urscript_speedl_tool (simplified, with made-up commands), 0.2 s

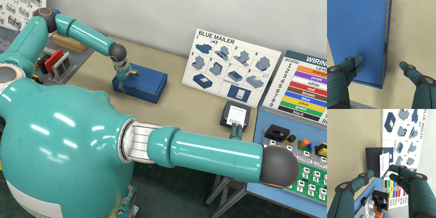R 354 837 506, 27 35 90, 9 -94 34, 35, tips 0 -26 146, 12 25 146, -12 26 147. L -134 841 775, 8 98 20, -34 22 -91, 82, tips 0 50 145, 12 -49 146, -12 -49 147. Base. Camera 1734, 4 80 59, 100 -5 0

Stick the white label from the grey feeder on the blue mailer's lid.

right: speedl(in_tool([0.000, 0.000, 0.000, 0.00, 0.00, 0.00]), a=5)
right: rq_move(185)
right: set_thumb([0.000, 0.000, 0.000])
right: set_index([0.000, 0.000, 0.000])
right: set_middle([0.000, 0.000, 0.000])
left: speedl(in_tool([-0.076, -0.049, -0.025, -0.02, 0.11, 0.62]), a=5)
left: rq_move(107)
left: set_thumb([0.000, -0.031, 0.000])
left: set_index([0.000, 0.024, 0.001])
left: set_middle([0.000, 0.015, -0.002])
set_base([0.000, 0.000, 0.00])
